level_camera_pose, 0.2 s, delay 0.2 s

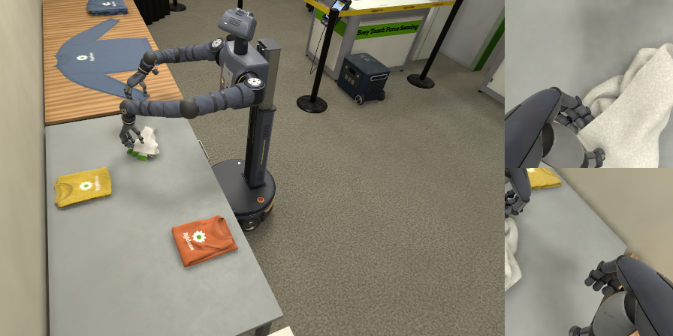R -545 1059 1608, 0 100 0, -81 0 -58, 59, tips 15 10 125, 21 84 126, 4 84 125, -13 85 121, -27 87 109. L -494 1157 1336, 48 87 -14, 83 -50 -25, 35, tips 15 -22 124, 21 -72 125, 4 -73 125, -12 -73 122, -28 -74 109. Base. Camera 2026, 6 69 72, 100 -8 0
R364765652500600500419500442059t500500500i500500500m500500500r500500500l500500500 L376789584548587486583450475035t500500500i500500500m500500500r500500500l500500500 B500500500

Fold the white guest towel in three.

R364765652500600500419500442060 L376789584548587486583450475018t501486497i500508499m500506499r500507500l500507500
